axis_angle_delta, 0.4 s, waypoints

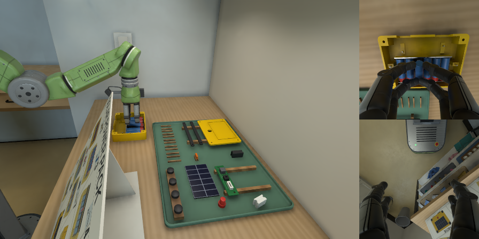R 378 -91 962, 0 0 -100, 0 100 0, 126, tips 18 -74 147, 18 74 147, -18 74 147, -18 -74 147. L 309 531 846, -1 0 -100, -66 75 1, 11, tips 19 14 144, 18 -13 144, -18 -6 141, -18 6 141. Base. Camera 815 51 1237, -45 75 -49, 84 54 5

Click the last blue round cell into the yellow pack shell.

right position: 0.0 0.0 0.0; rotation: 0.64 -0.77 -0.01 0.1
left position: 0.5 0.5 0.4; rotation: 0.10 -0.57 -0.82 0.1; gripper: 0.0; thumb: 0.0 -2.0 -1.1; index: 0.0 3.1 -1.8; middle: 0.0 2.2 -1.3; ring: 0.0 -2.2 -1.4
base: 0.0 0.0 0.0
